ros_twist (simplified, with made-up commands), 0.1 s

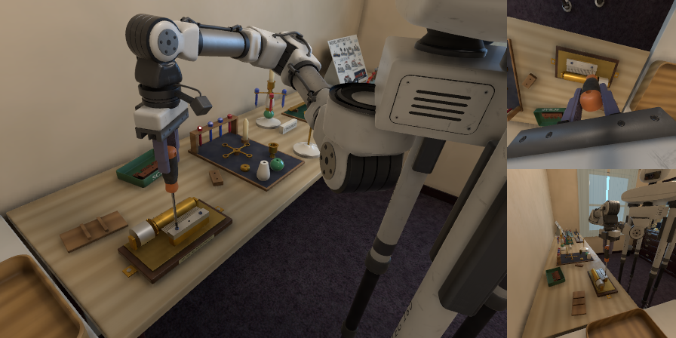R 583 30 1038, 1 -1 -100, -10 100 -1, 31. Base. Camera 277 458 1348, 25 -81 -54, -95 -32 5

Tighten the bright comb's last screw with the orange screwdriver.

twist: {linear: {x: -0.001, y: -0.001, z: -0.031}, angular: {x: 0.00, y: 0.00, z: -0.17}}
gripper: {position: 0.000}
cmd_vel: {linear: {x: 0.000, y: 0.000}, angular: {z: 0.00}}
